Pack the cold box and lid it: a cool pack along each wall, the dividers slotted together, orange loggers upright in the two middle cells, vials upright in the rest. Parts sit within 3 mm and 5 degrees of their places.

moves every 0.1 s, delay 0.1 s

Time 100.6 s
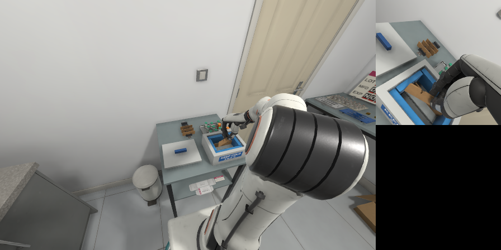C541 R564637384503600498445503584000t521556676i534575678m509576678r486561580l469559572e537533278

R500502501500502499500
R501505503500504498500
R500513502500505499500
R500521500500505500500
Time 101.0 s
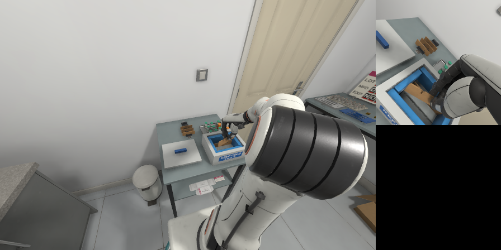C541 R564640385504600497449504586000t521556676i534575678m509576678r486561580l469559572e537533278

R500525500500509500500
R501524500501515499500
R501523499501518499500
R500521499501517499500
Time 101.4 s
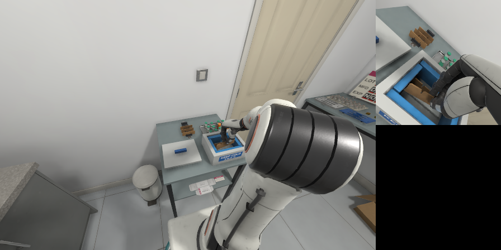C541 R565651385503600496467505594000t521556676i534575678m509576678r486561580l469559572e537533279

R500514500501511499500
R500508500501505500500
hold
hold
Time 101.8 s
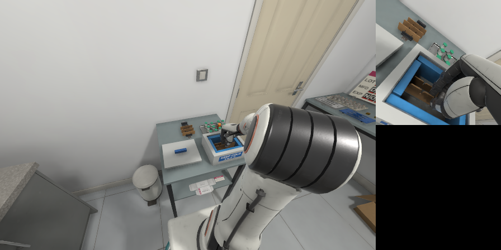C541 R565656385503600496477504597000t521556676i534575678m509576678r486561580l469559572e537533279

R500499499500500499500
hold
hold
R500499500
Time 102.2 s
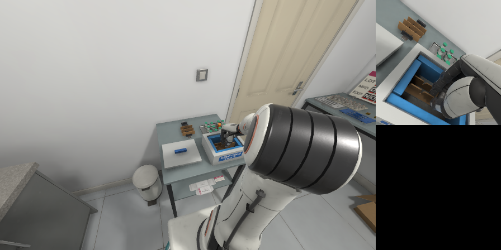C541 R565656385503600496477504597000t521556676i534575678m509576678r486561580l469559572e537533279

hold
R499500500
R498502499501501500500
R498503499
R499503499t502513496i499494498
R500504499
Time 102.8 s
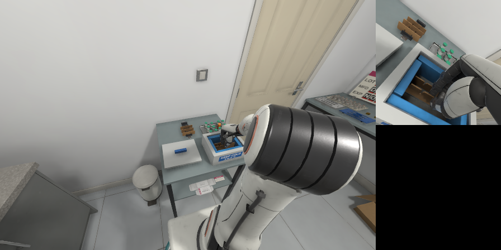C541 R564656385504600497478504598000t521556676i534575678m509576678r486561580l469559572e537533279

R500504499
hold
hold
hold
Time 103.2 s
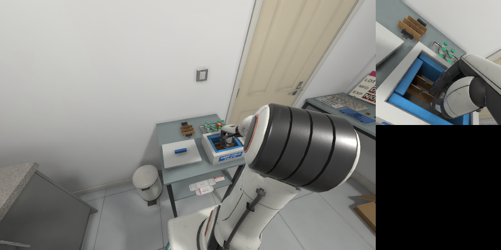C541 R564658385503600497478504598000t521556676i534575678m509576678r486561580l469559572e537533279

R500500499498500500500t501506498i499497499m500497498
R500500499496500499500t500501500i500499500m500499500
R499498499493500498500t500499500i500501500m500501500
R499497499491500497500t500499500i500502500m500502500
